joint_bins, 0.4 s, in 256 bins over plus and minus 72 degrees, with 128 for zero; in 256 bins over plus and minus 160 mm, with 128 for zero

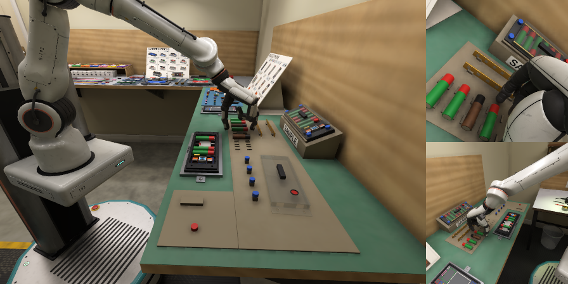R joints -35 14 105 -28 30 23, 589 357 849, 1 1 -100, 94 34 1, 53, tips 21 16 177, 21 117 178, 9 62 106, -14 57 94, -30 55 85. Torso joints 347. Base. Camera 749 -343 1143, -32 83 -46, 93 37 1

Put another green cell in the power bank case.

128 128 128 128 128 128 86 128 132 128 128 124 128 128 128 128 128 128 128 128 128 128 128 128 128 128
